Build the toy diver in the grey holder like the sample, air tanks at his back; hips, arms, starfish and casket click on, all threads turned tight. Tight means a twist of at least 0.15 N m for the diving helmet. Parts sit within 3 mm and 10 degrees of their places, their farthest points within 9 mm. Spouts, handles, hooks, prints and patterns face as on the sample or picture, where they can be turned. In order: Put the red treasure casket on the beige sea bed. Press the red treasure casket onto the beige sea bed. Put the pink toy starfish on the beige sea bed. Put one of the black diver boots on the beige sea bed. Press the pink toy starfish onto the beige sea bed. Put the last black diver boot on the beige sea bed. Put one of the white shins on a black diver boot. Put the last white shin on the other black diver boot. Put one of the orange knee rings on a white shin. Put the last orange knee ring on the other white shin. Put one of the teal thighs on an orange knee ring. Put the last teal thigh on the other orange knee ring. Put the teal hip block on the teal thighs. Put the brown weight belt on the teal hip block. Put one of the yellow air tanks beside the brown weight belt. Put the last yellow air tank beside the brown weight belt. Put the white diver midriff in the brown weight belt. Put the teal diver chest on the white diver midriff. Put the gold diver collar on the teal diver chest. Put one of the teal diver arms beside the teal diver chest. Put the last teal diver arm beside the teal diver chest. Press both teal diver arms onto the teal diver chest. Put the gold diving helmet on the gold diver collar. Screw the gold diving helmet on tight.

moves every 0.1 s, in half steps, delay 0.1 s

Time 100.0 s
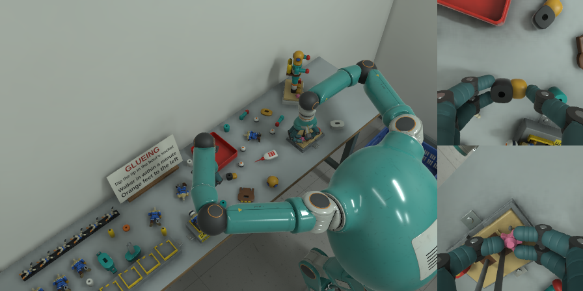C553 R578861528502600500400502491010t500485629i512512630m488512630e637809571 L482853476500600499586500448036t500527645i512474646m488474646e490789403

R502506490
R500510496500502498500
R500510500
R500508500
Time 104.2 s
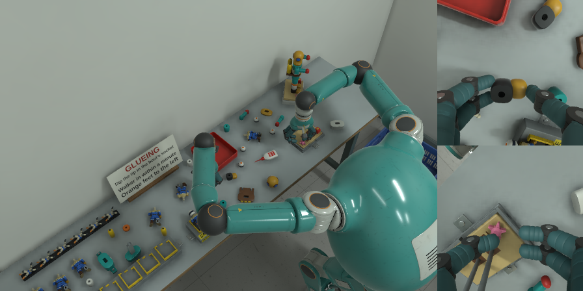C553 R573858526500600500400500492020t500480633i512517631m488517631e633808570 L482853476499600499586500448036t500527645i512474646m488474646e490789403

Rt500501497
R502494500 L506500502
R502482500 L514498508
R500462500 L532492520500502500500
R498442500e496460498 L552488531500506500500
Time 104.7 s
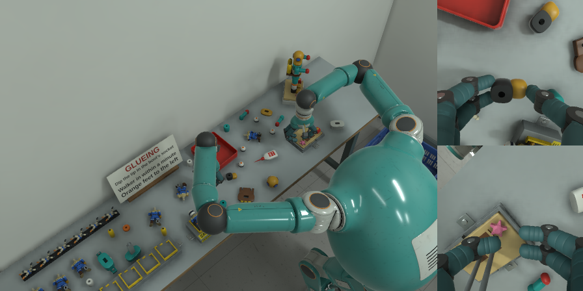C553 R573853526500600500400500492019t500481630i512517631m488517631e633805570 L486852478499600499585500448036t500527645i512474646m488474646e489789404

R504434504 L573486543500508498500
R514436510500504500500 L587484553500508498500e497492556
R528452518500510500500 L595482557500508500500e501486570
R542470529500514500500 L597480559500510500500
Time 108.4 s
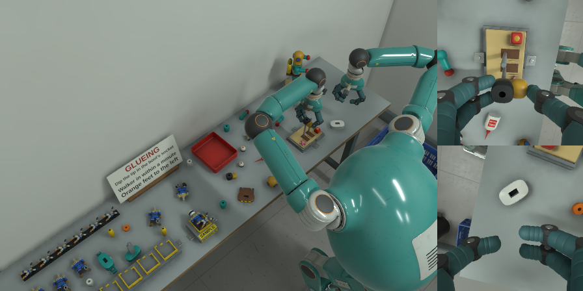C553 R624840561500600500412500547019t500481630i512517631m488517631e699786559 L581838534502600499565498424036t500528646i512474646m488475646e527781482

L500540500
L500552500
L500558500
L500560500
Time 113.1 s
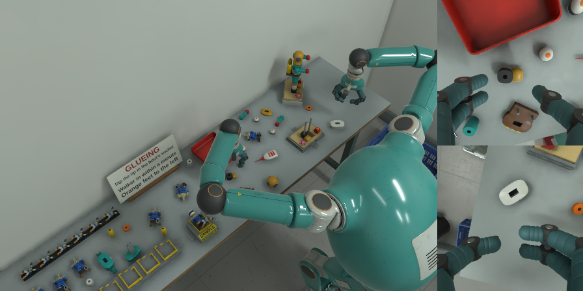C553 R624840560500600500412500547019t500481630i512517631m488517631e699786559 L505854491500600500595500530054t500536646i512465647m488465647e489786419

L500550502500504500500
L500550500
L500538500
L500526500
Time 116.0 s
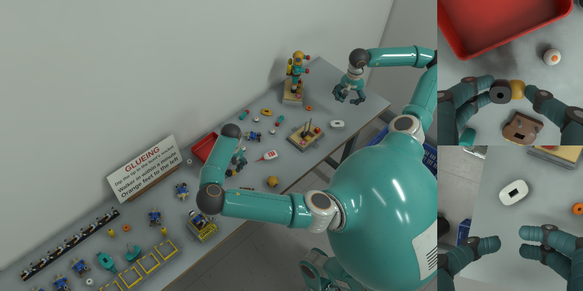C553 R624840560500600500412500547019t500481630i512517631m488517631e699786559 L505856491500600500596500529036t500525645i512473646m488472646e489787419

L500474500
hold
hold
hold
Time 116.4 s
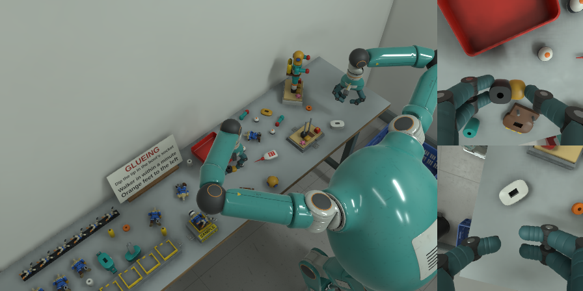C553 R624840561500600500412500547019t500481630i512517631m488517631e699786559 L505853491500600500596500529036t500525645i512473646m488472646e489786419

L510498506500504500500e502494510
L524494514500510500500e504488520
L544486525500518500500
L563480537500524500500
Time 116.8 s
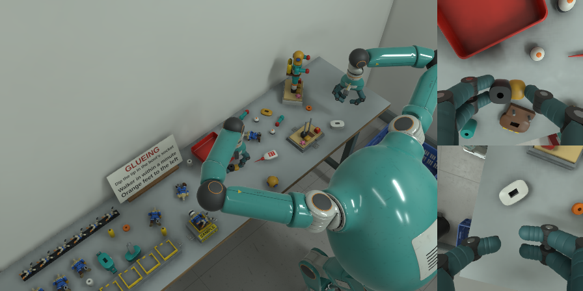C553 R624840560500600500412500547019t500481630i512517631m488517631e699787559 L510852494500600500598500521036t500525645i512473646m488472646e490785423

L581476549500532500500
L593472557500538500500
L597472559500538500500
L597470559500538500500e537484593
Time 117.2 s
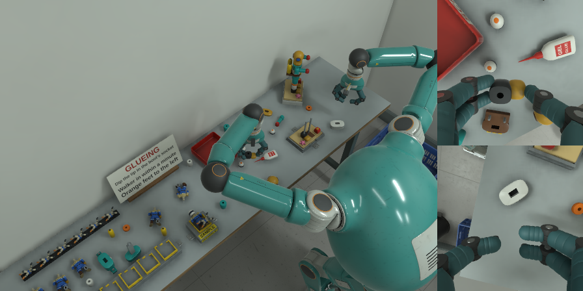C553 R624840561500600500412500547019t500481630i512517631m488517631e699787559 L527847504499600500600501498036t500525645i512473646m488472646e492783436

L599470559500538500500e545480591
L597472557500538500500e551482587
L593474555500538500500e553490581
L587474553500536498500e555488571
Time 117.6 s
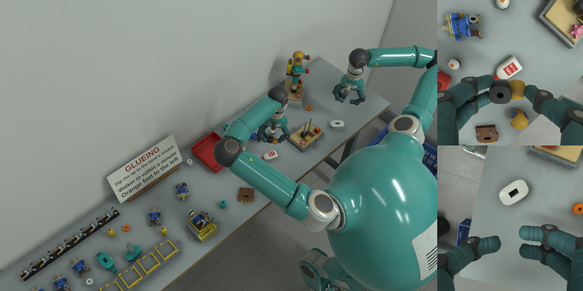C553 R624840561500600500412500547019t500481630i512517631m488517631e699787559 L548840517499600499595501469036t500525645i512473646m488472646e502780456

L571478541500528498500e551488557
L554484531502522500500e541496543
L546488527502518500500e535500535
L542488527500518500500e534498531
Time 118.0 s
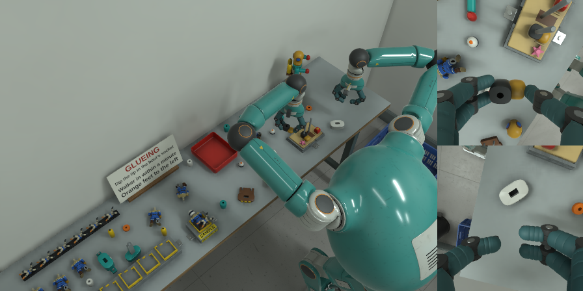C553 R624840560500600500412500547019t500481630i512517631m488517631e699787559 L563836526499600500587500450036t500525645i512473646m488472646e513778469

L542488525500518500500e536494529
L542490525502518500500
L542492525502518500500
L542494525500518500500
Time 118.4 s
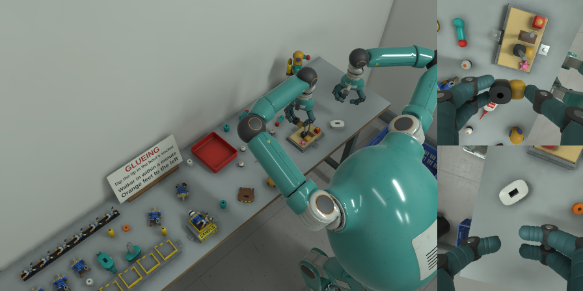C553 R624840561500600500412500547019t500481630i512517631m488517631e699787559 L574833533499600500578501437036t500525645i512473646m488472646e523777478

L542496525500520500500
L540500523500520500500
L530508518500518500500
L520512512502514498500
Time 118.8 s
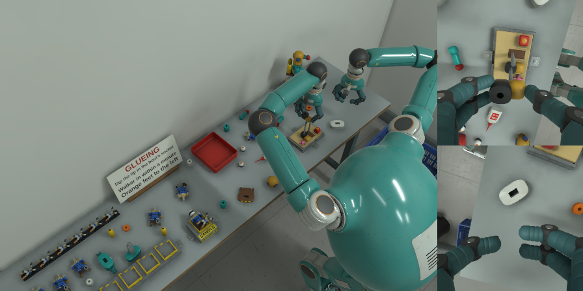C553 R624840561500600500412500547019t500481630i512517631m488517631e699787559 L582833538499600500568500426036t500525645i512473646m488472646e531778484

L510510506502508498500
L502504502
hold
hold
hold
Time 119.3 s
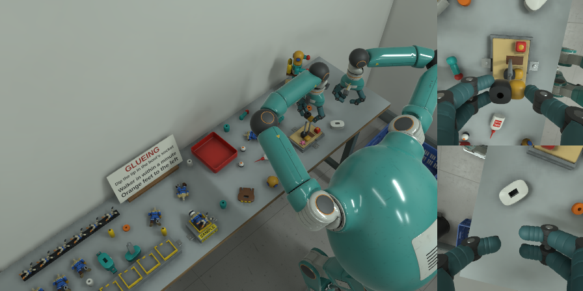C553 R624840561500600500412500547019t500481630i512517631m488517631e699787559 L583835538500600500565500424036t500525645i512473646m488472646e532779484

L508502500498500500500
L518502502
L520502502498500498500
L518504502
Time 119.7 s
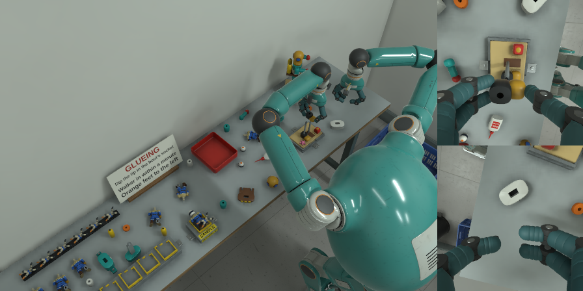C553 R624840561500600500412500547019t500481630i512517631m488517631e699787559 L586835539500600499565499424036t500525645i512473646m488472646e534780486

L512510502
L504512500
L500510500
L500510500
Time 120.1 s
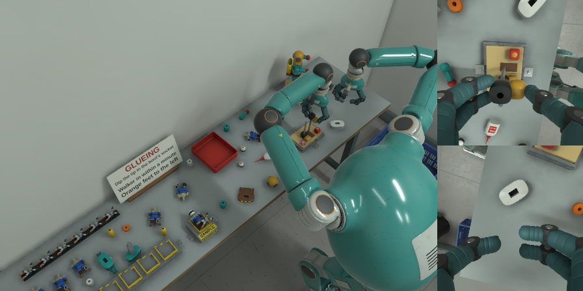C553 R624840561500600500412500547019t500481630i512517631m488517631e699787559 L588837539501600499565499424036t500525645i512473646m488472646e535781486

hold
hold
hold
L500510500
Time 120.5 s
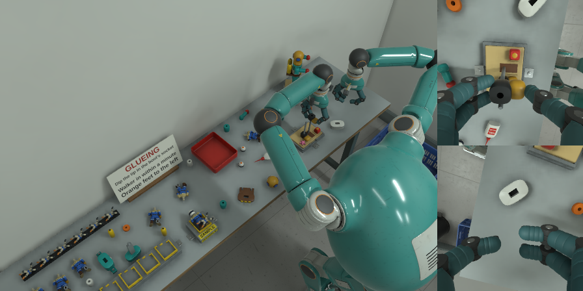C553 R624840561500600500412500547019t500481630i512517631m488517631e699787559 L588838539501600499565499424036t500525645i512473646m488472646e535781487

L500522500
L500538500
L500552500
L500560500
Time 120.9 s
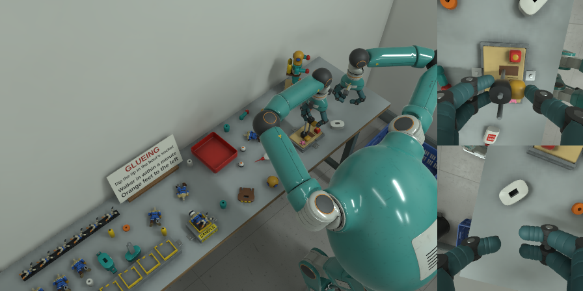C553 R624840561500600500412500547019t500481630i512517631m488517631e699787559 L588844539501600499565499424036t500525645i512473646m488472646e534784487

L500560500
L500554500e500520506
L500546500e502514504
L498530500e498516502
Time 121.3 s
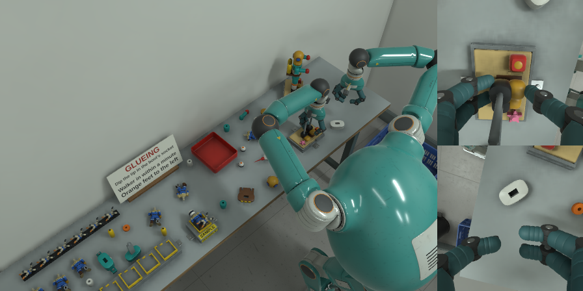C553 R624840561500600500412500547019t500481630i512517631m488517631e699787559 L588858539501600499565499424036t500525645i512473646m488472646e534791488

L498518500t500493498i500506499m500507499
L500508500t500498500i500502500m500502500
Lt500501500i500499500m500499500
Lt500502500i500498500m500498500
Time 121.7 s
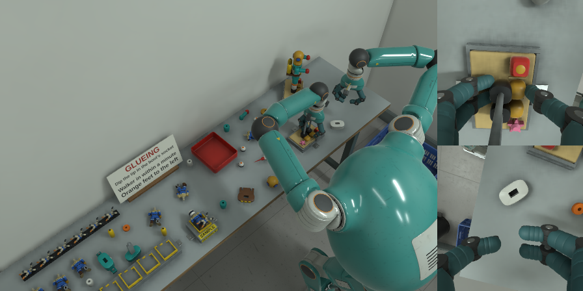C553 R624840560500600500412500547019t500481630i512517631m488517631e699786559 L588860539501600499565499424037t500526645i512473646m488472646e533793489

Lt500503500i500496500m500496500
Lt500503500i500496500m500495500
Li500496500
Li500496500m500496500
Lm500496500
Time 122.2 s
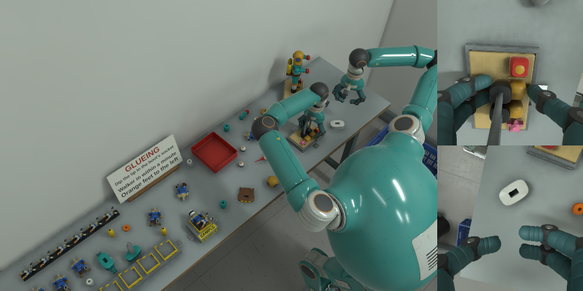C553 R624840560500600500412500547019t500481630i512517631m488517631e699786559 L588860539501600499565499424044t500530645i512469646m488468646e533793489

Li500497500
hold
Lm500498501
hold
Lm500499501
Li500502501
L498500500i500502500
L496490500500498500500
L492480496500494500500i500502500
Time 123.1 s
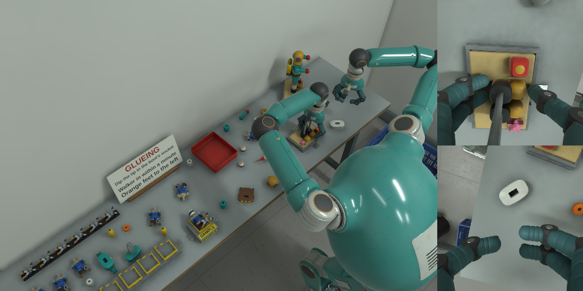C553 R624840560500600500412500547019t500481630i512517631m488517631e699786559 L588860539501600499565499424047t500530645i512467646m488466647e533792488

L478476488500486500500t500502500i500501500m500502500
L464478481500478500500t500503500m500503500
L452486475498468500500i500499500
L440494469498460500500t500495500i500504500m500504500
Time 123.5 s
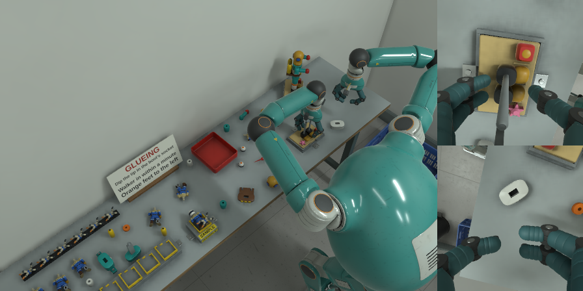C553 R624840561500600500412500547019t500481630i512517631m488517631e699786559 L583856536501600499573499431047t500532645i512469646m488466647e529789486

L419496461500450500500t500495500m500506499
L403496453500440500500t500495500
L397496448498434500500t500495500i500504500m500505500e427484427
L395496446498432502500i500504500m500504500e433482421
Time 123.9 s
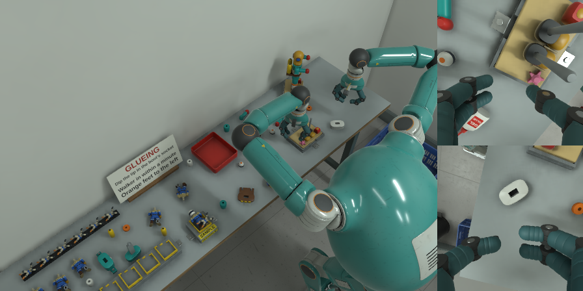C553 R624840561500600500412500547019t500481630i512517631m488517631e699786559 L563854526501600500595499469038t500528645i512472646m488472646e510786470

L395494446498432502500i500504500m500504500e437482413
L393494446498432500500t500497500i500502500m500502500
L393494450500432500500t500494498i500504499m500504499
L391496456500432502500t500498500i500501500m500501500
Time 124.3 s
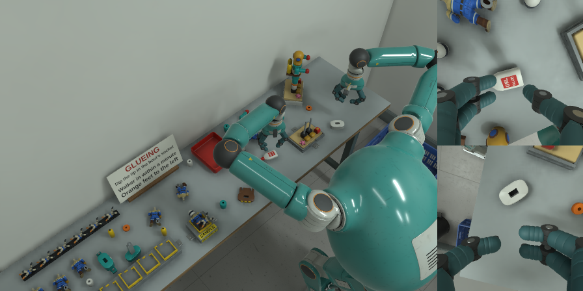C553 R624840561500600500412500547019t500481630i512517631m488517631e699786559 L539853514501600499598499521031t500524645i512476646m488475646e497784450

L388494470498432502500t500502500m500501500
L384494486498432500500
L382496496500434500500e489496462
L382496498500434502500
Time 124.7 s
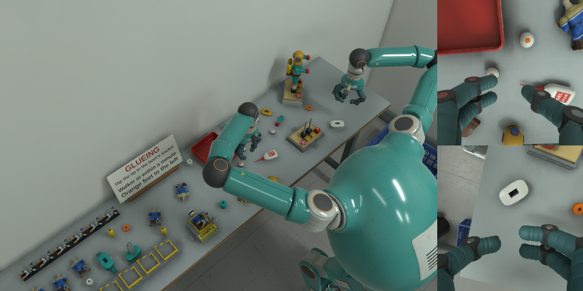C553 R624840560500600500412500547019t500481630i512517631m488517631e699786559 L517852508501600500578499563029t500523645i512477646m488476646e493784439

L382492500500432502500
L382494500500432502500
L380496500500432502500
L382496498500434500500
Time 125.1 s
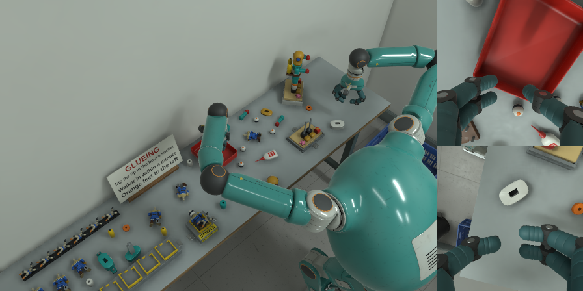C553 R624840560500600500412500547019t500481630i512517631m488517631e699786559 L488851508501600500530500595030t500524645i512477646m488476646e491785434

L396496498500440500500
L412496499500450502500
L438496501500466502500
L462498501500480502500
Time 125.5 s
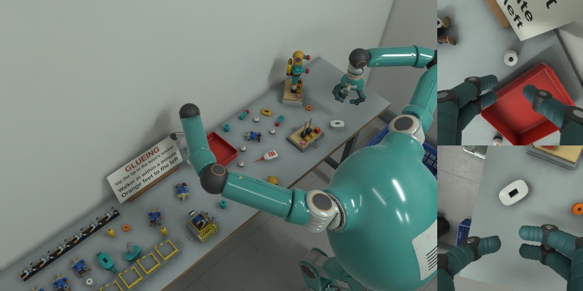C553 R624840560500600500412500547019t500481630i512517631m488517631e699786559 L468850507501600500491500600030t500524645i512477646m488476646e492787437

L484500500500490502500
L496500500
hold
hold
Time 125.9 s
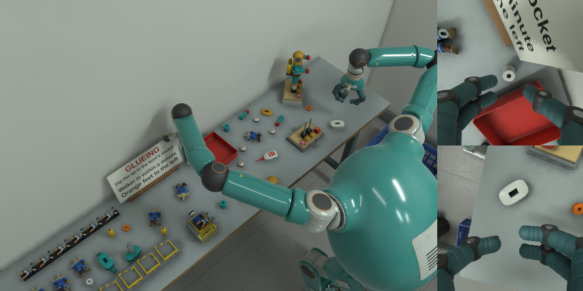C553 R624840561500600500412500547019t500481630i512517631m488517631e699786559 L463850507500600500481500598030t500524645i512477646m488476646e492788439

L500508500
L500518500
L500534500
L500544500
L500548500
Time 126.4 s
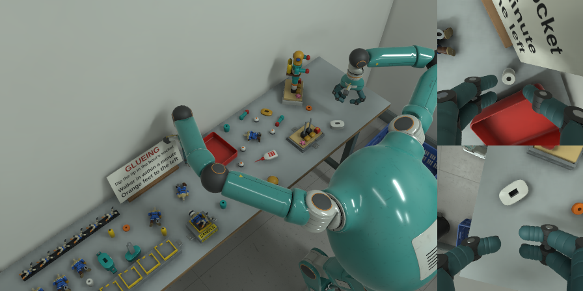C553 R624840561500600500412500547019t500481630i512517631m488517631e699786559 L463854507500600500481500598030t500524645i512477646m488476646e492790439

L500542500500500502500t500497500i500503500m500503500e500510504
L500530500t500498500i500501500m500502500
L500518500t500498500i500502500m500502500
L500510500t500498500m500502500
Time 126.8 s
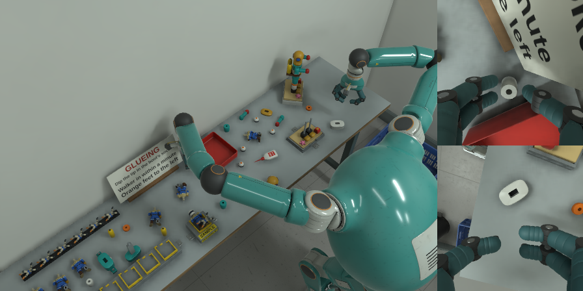C553 R624840561500600500412500547019t500481630i512517631m488517631e699787559 L463863507499600500481500598027t500522645i512478646m488478646e491793439

Lt500494498i500505499m500504499
Lt500499500i500501500m500501500
Lt500496499i500503499m500503499
Lt500498501i500503501m500503501
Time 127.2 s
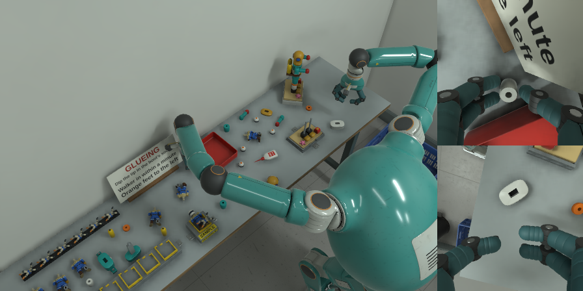C553 R624840561500600500412500547019t500481630i512517631m488517631e699787559 L463864507499600500481500598021t500519644i512481646m488481646e491793439

hold
Lt500498501i500503501m500503501
Lt500497500i500505500m500505500
Lt500496500i500505500m500505500
Lt500501500i500505500m500501500
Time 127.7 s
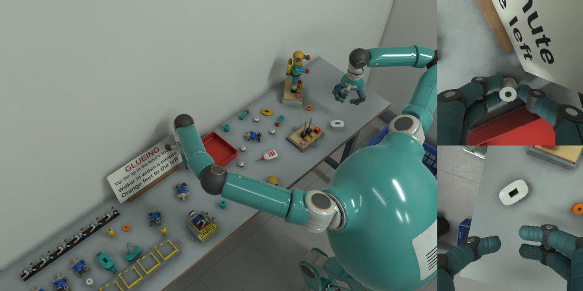C553 R624840561500600500412500547019t500481630i512517631m488517631e699787559 L463864507499600500481500598014t500516645i512485647m488484647e491793439

Lt500499499i500501499m500502499
Lt500494498i500503498m500505498
Lt500490496i500505497m500507497
L500496500t500492497i500504498m500505498
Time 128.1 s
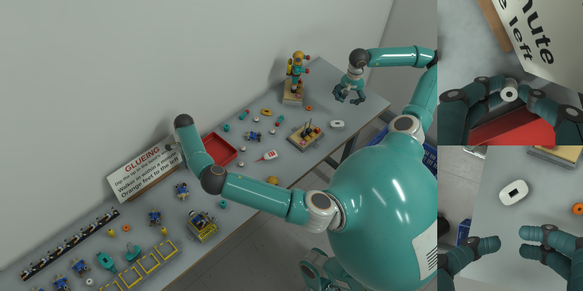C553 R624840561500600500412500547019t500481630i512517631m488517631e699787559 L463864507499600500481500598013t500516645i512486646m488485647e491793439

L500486500m500506498
L500468500t500494498
L500450500i500505499
L500446500
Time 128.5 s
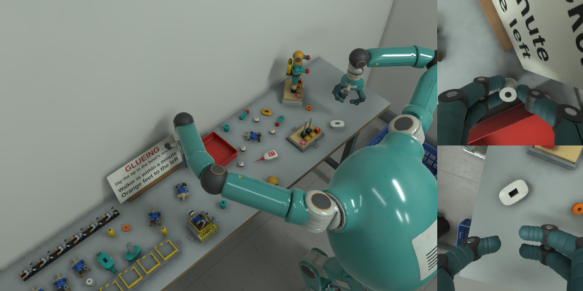C553 R624840561500600500412500547019t500481630i512517631m488517631e699787559 L463860507499600500481500598012t500515645i512486646m488485647e491792439

L500458500
L500474498
hold
hold
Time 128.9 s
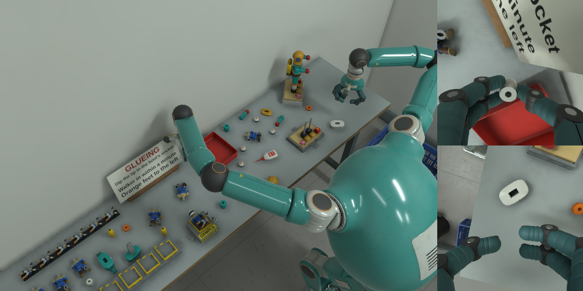C553 R624840561500600500412500547019t500481630i512517631m488517631e699787559 L463851507499600500481500598012t500515645i512486646m488485647e492788438

hold
L512498504
L526496508500498500500
L548490515500494500500
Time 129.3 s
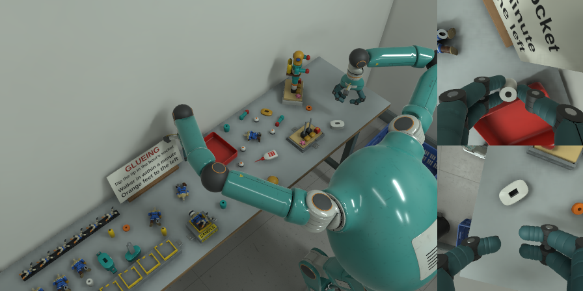C553 R624840561500600500412500547019t500481630i512517631m488517631e699787559 L464851507500600500481500598012t500515645i512486647m488485647e492788438

L570486521500490498500
L592482527500490498500
L604482528500488500500e510476514
L608480530500488500500e514474524
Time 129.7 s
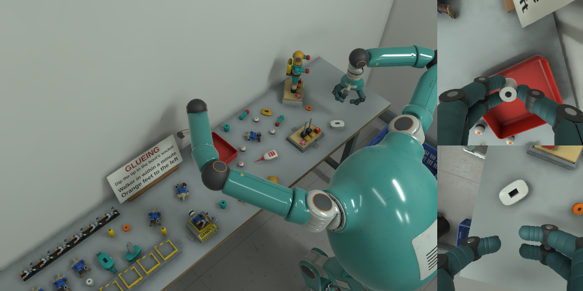C553 R624840561500600500412500547019t500481630i512517631m488517631e699787559 L478848512500600500475500597012t500515645i512486647m488485647e493785439

L610480530500488498500e516478530
L610480530500486498500e521476536
L610480530500486498500
L610480532500488500500
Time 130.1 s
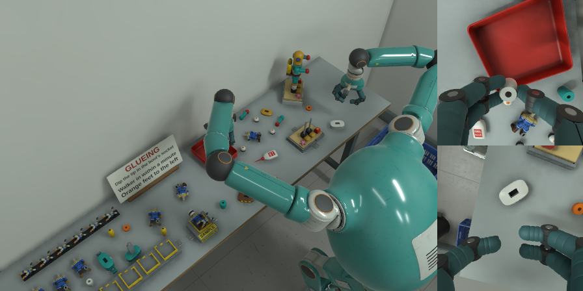C553 R624840561500600500412500547019t500481630i512517631m488517631e699786559 L506843520500600500465500594012t500515645i512486646m488485647e498778447

L610480532500488500500
L610480530500486498500
L608480530500486498500
L608480530500488498500
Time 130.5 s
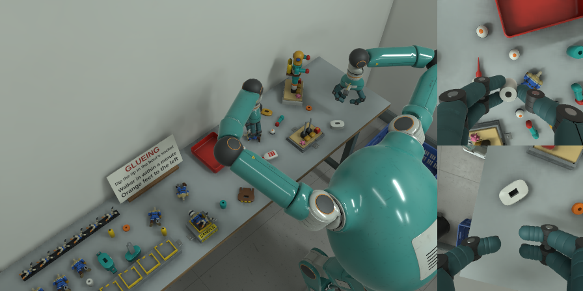C553 R624840561500600500412500547019t500481630i512517631m488517631e699787559 L527839526500600500457500590012t500515645i512486646m488485647e503775455

L608478530500488500500e557476557
L604480530500488500500e559476551
L598482529500488498500e559482549
L580486523500490498500
